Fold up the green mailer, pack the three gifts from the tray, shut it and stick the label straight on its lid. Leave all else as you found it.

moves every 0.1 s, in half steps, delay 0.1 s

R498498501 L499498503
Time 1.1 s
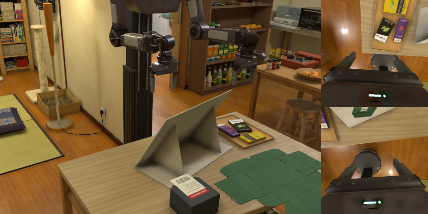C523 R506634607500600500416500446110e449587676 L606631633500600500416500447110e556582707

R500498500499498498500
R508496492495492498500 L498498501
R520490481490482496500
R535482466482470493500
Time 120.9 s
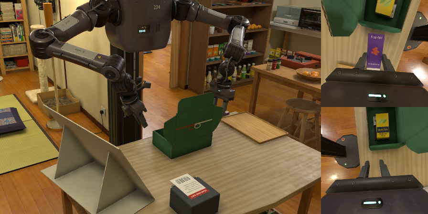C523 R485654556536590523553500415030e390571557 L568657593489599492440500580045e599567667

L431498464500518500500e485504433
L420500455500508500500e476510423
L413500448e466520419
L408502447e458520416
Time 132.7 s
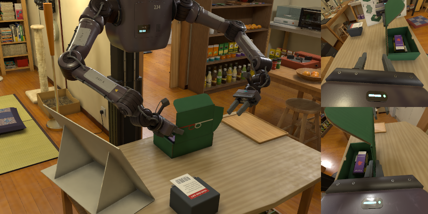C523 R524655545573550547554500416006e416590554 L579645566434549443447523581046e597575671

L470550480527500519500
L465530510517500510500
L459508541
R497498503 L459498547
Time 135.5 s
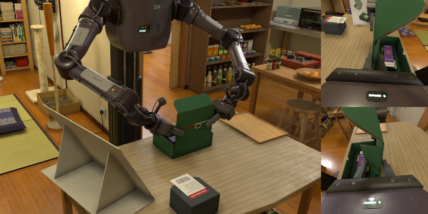C523 R520655546573550547554500416046e412590555 L550655562427550454447500585022e591584663

R424470463488504498500 L500500515
R430476473480508500500 L508496518
R437480479472510501500 L535480533
R442482481467512499500 L558462545501500497514
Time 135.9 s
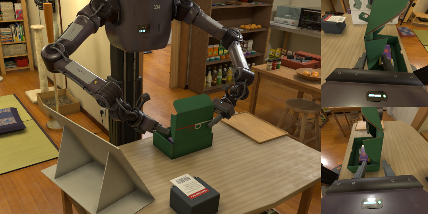C523 R504649538574553540551493414046e398583557 L550655565427550454446500584046e592584666

R447484483467514499500 L553448538508500492500
R453486481467514499479 L532440525515502485500
R463488474467514499500 L513432510520502481500
R472490470467514499500 L503426501523502477500
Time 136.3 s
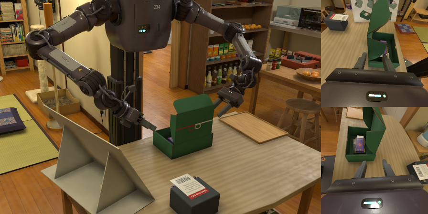C523 R492646534577561518542471414046e382573564 L561644572430557457446498584054e597576673

R485492465467514499500 L501424502524502475500e515448468
R498496460467514499500 L499424503524502475500
R512498456467514499500 L499424503525502477500
R521498452467514499500 L499428503523502477500e502448443
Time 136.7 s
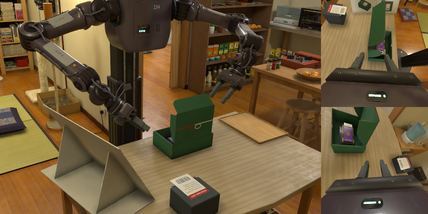C523 R489644525578562494533449420026e377567567 L561628572442576469446493584060e600565669

R527500450467514499500 L499456503515502485500e499460461
R526502448468514501500
R528502449466514501500 L499498503
R532500447465514499500
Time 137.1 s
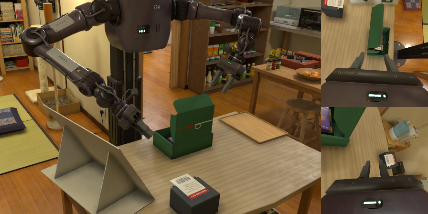C523 R494645514577557471526431433025e380573567 L561618572451585479446490583060e600557662

R531504450467514499500e534548494
R527506452467514499500
R528512453465514499500
R527524461465514499500
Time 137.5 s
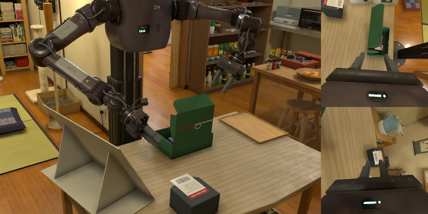C523 R501646502572547449519415450025e386583566 L561618572451584479446490584060e600557662

R525534468467514499500
R521538474469514498500
R517532484476510499500
R512524493483506501500
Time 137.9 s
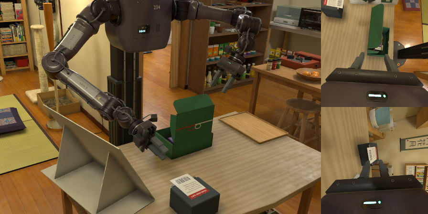C523 R506653493566531432515406471025e398597568 L561618572451584479446490584060e600557662

R505512496489504500500
hold
hold
hold
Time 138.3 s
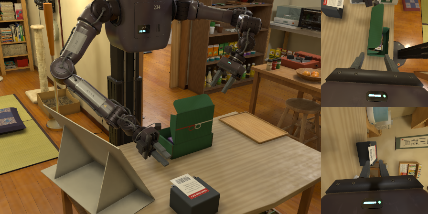C523 R508656491564526428515403479025e403601569 L562618572451584479446490584060e600557662

R499498503
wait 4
R498498501
hold
hold
hold
L468496475e494486466
L437496448e486486436
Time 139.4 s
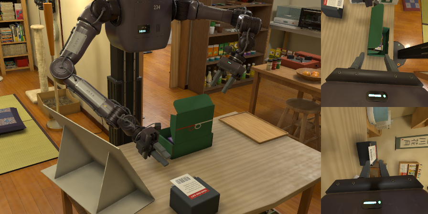C523 R508656492564526428515403479025e403601569 L561618572451584479446490584060e600557662

L426498438500502500500
L428506441
L433526450
L443546463500500500504
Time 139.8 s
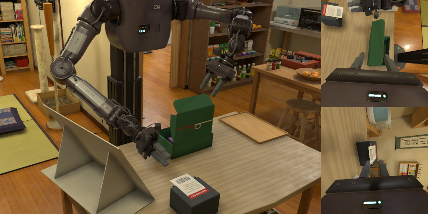C523 R508656491564526428515403478025e403601569 L547618560450584480447489584060e595556647

L462550492507500501500
R501496502 L478546514517500504500
L488544518519500503500
L493542514515502500492
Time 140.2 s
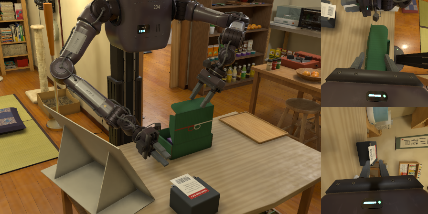C523 R508656492564526428515403479025e403601569 L537629556449585486448482583060e590561638

L497534508507502495500
L497526508499500492500
L491522519488500488500
L483522531481500482500
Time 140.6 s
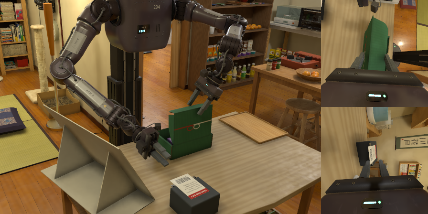C523 R508656491564526428515403478025e403601569 L536636558451587492448478583053e588563635

L481522536476500480500
L480524535475500478500
L480528535475500476500e514508533
L479532533475500476500
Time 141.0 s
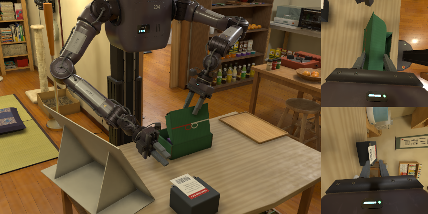C523 R508656491564526428515403479025e403601569 L532641565464591478446499584053e592566644

L482536529475500478500
L483538527474500479500
L486540523473498481500
L489540520473500483500
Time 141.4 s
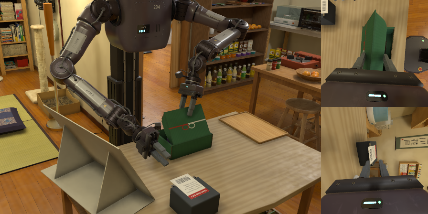C523 R508656491564526428515403479025e403601569 L528648571480589460449525582053e594570650

L491540515473500483500
L494538511475500482500
L498532510479498485500
L499526509480498489490
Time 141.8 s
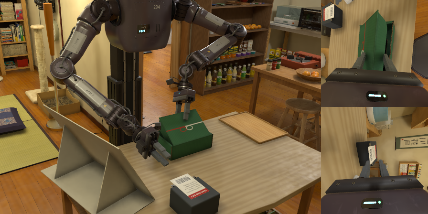C523 R508656491564526428515403479025e403601569 L526657574491582443454547575053e594577657

L498518510483500490490
L498510512487500490490
L498504510491500495500
L499502507497500499493
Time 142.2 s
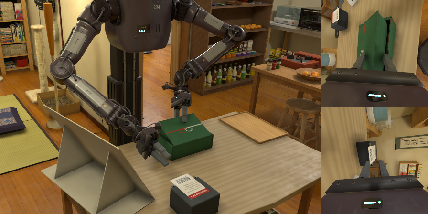C523 R508656491564526428515403478025e403601569 L525661575498574433458560568052e593579658

L500500504
hold
hold
hold
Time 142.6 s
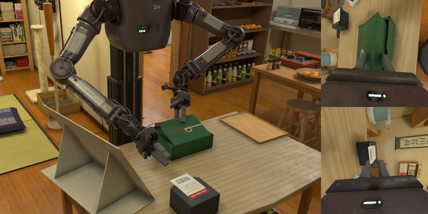C523 R508656491564526428515403479025e403601569 L525661576498574432458561567046e593579658

hold
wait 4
L497500503507500506516
L493502505515500509524
L492504506517500510500
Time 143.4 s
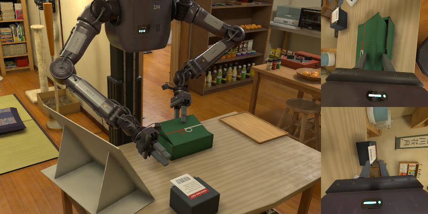C523 R508656491564526428515403479025e403601569 L525661576496576435456557569046e593579659

L490504506518502512528
L490504508521502515500
L492506512526500515500
L493514514522500512500
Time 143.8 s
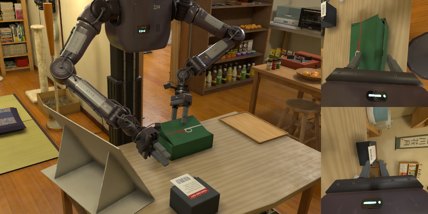C523 R508656491564526428515403479025e403601569 L523663578488584448452541577074e593580658

L493522514515500509500
L494528511512500508500
L497526508511500506500
L499518503506500504500
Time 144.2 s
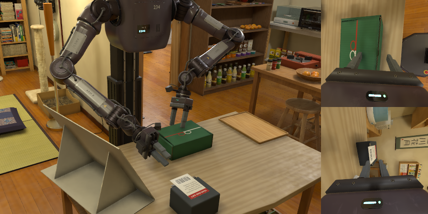C523 R508656491564526428515403479025e403601569 L522667580482589458449528581074e591582656

L504506498503498501460
L526476485507492501460e504480483
L551446468513486501460
L564436460515482500460
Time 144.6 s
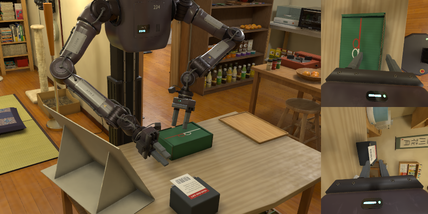C523 R508656491564526428515403479025e403601569 L526665577482591462446523581062e591581654

L571440464515482500460
L577446467515482500460
L583452470515482500500
L583456470514482498500
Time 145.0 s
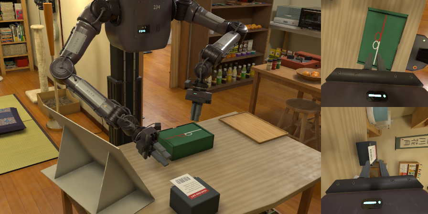C523 R508656491564526428515403479025e403601569 L542653569487595471435514575005e593573649

L577460472513484499500
L546474485509490501500
L514490498
L501498502
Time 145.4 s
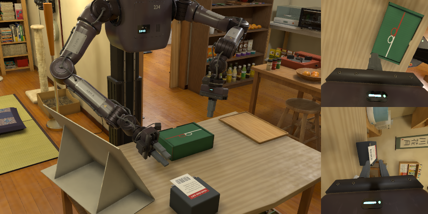C523 R508656491564526428515403478025e403601569 L555646564489597478428508569000e593567646

L499498503499500498500
hold
L501500502
R504502498
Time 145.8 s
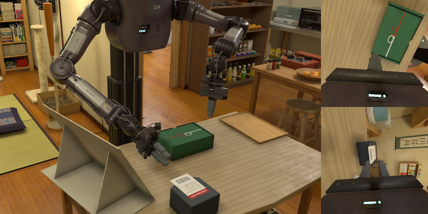C523 R508656491564526428515403479025e403601569 L555646564490597478428508569000e593567646

R520516481
R536530461500498500500
R539530460
R534522466
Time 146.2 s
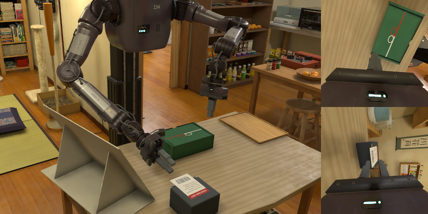C523 R513661485565526428515403479025e410604568 L555646564490597477428508569000e593567646

R523512477
R514504486
hold
R500500500
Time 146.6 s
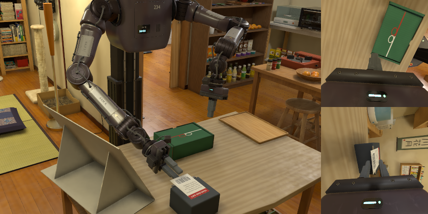C523 R518664480565526428515403479025e419606567 L555646564490597477428508569000e593567646

R499498503500500500496
R501498502
hold
R501496502500500500496
R499496503
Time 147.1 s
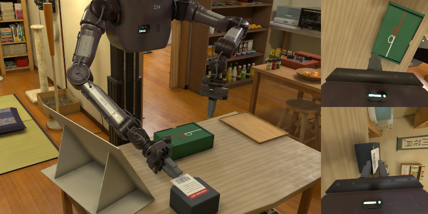C523 R518664480565526428515403479021e420606567 L555646564490597477428508569000e593567646

R499498503500500500496
R499498503
R499498503500500500496
hold
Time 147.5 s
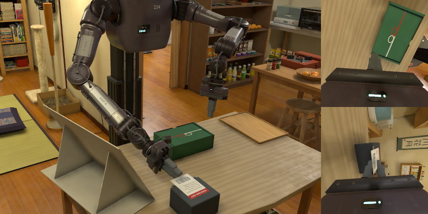C523 R518664480565526428515403478014e420606567 L555646564490597477428508569000e593567646

R499498503500500500497
hold
R499496503500500500497
R500494500
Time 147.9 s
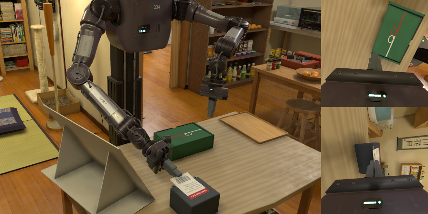C523 R518664480565526428515404478002e420606567 L555646564490597477428508569000e593567646

R500478500500500500500
R501454497
R502442495
R503438501
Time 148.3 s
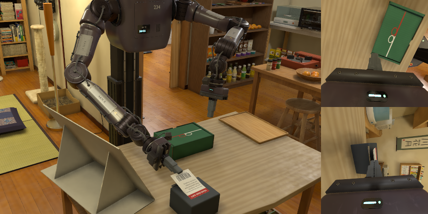C523 R518659479565526428515403478000e417604566 L555646564490597478428508569000e593567646

R503432523
R501432549497502499500
R501458580
R501488601
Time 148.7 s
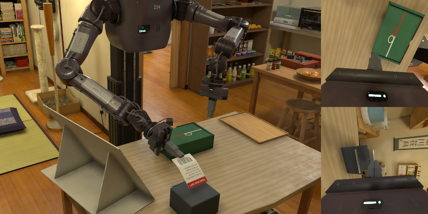C523 R519645484564525428514403479000e409600565 L555646564490597477428508569000e593567646

R500504608497500499500e483512522
R502506608497502499500
R501504606
R502504608499502498500
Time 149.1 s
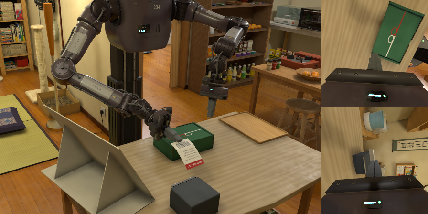C523 R519644507564524427514403480000e403602570 L555646564490597477428508569000e593567646

R502504608497502497500
R502506608
R501506606
R501508606497502499500
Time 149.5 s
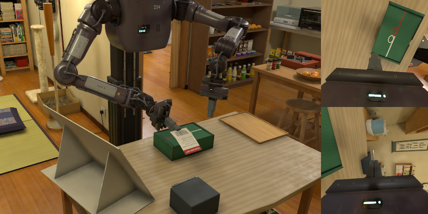C523 R519645531563523426513403481000e403608579 L555646564490597477428508569000e593567645

R501512606
R501514606e520530548
R500516598499502498500e521526545
R500518587
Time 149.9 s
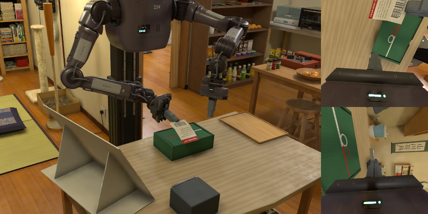C523 R520648554563522426512403481000e406615590 L555646564490597477428508569000e593567645

R500514563497500499500
R499508539
R499502518
hold
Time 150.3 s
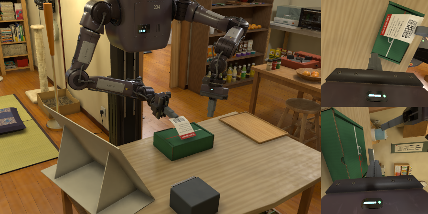C523 R520651569563521425511402483000e409619598 L555646564490597477428508569000e593567645

hold
R495516504 L472508490501506502500e487502475
R491532510 L448518479502514504500e475508456
R489536511 L439522474502516504500e471510451
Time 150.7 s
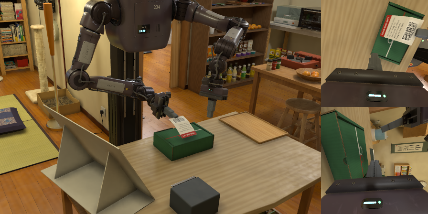C523 R520652569563521425511402483000e409619599 L553647563488597478429508570000e592567644

R492534508 L439522474504516505500
R495532509 L441520473504516505500
R495526509 L441522477502516504500
R496518506 L443526478502518504500
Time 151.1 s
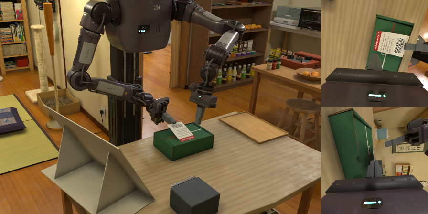C523 R518660571563521425511402483000e410620601 L540652557483597483438503579000e584570633

R497508503 L448530479502516504500
L462542486502510504500
L479554496
L492544501
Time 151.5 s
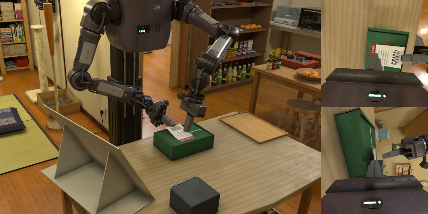C523 R518663572563521425511402482000e411620602 L529660552478597486447500585000e576574625

R502498504500500500512 L499526503
R501494502 L501512502
R499492503
R499494503
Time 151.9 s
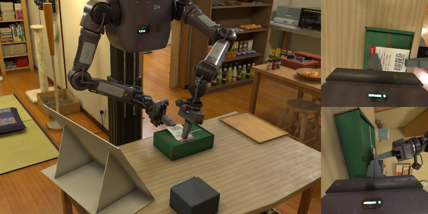C523 R518663572563521425511402482000e411620602 L528666552478597486448500585000e574576625

R495496509500500500540
R475494528504502498500
R454490550507504497500e463492541 L498506505
R454494541515510494500e463492557 L491492519
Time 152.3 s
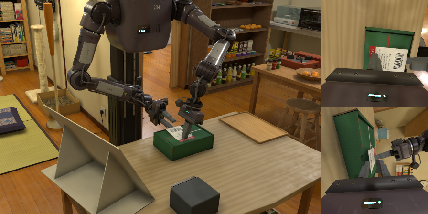C523 R516661574562521425510402482036e409620603 L528666552478596486448500585000e574576625

R464500524524516490500e475494554 L481480532
R475498508527520487500e488496540 L477486538
R480496504529520486500e493498529 L481506536
R481494501529520486500e489496531 L488518522
